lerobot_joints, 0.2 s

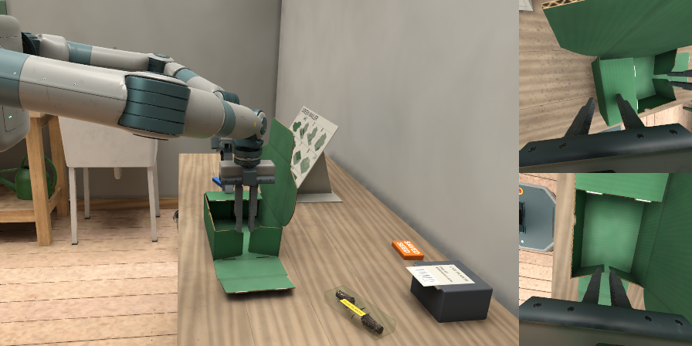R joints 85 29 -101 86 86 -76 -32, 665 -154 84, 1 1 -100, 100 0 1, 19. L joints 83 31 -98 90 -86 62 -123, 651 83 96, 2 -34 -94, 1 -94 34, 51. Torso joints 747. Base. Camera 483 -1150 542, 20 93 -30, 98 -19 5
{"right_j1.pos": 85.3, "right_j2.pos": 28.6, "right_j3.pos": -100.9, "right_j4.pos": 85.9, "right_j5.pos": 86.5, "right_j6.pos": -76.0, "right_j7.pos": -32.2, "right_grip.pos": 15, "left_j1.pos": 82.8, "left_j2.pos": 31.5, "left_j3.pos": -97.5, "left_j4.pos": 89.9, "left_j5.pos": -86.0, "left_j6.pos": 61.6, "left_j7.pos": -123.2, "left_grip.pos": 40, "t1.pos": 746.9, "forward.pos": 0.0, "left.pos": 0.0, "turn_left.pos": 0.0}

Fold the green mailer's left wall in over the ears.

{"right_j1.pos": 84.5, "right_j2.pos": 28.5, "right_j3.pos": -101.3, "right_j4.pos": 85.1, "right_j5.pos": 86.2, "right_j6.pos": -75.6, "right_j7.pos": -32.6, "right_grip.pos": 16, "left_j1.pos": 82.9, "left_j2.pos": 30.2, "left_j3.pos": -98.8, "left_j4.pos": 91.1, "left_j5.pos": -90.2, "left_j6.pos": 60.6, "left_j7.pos": -119.6, "left_grip.pos": 40, "t1.pos": 746.6, "forward.pos": 0.1, "left.pos": 0.1, "turn_left.pos": 0.0}
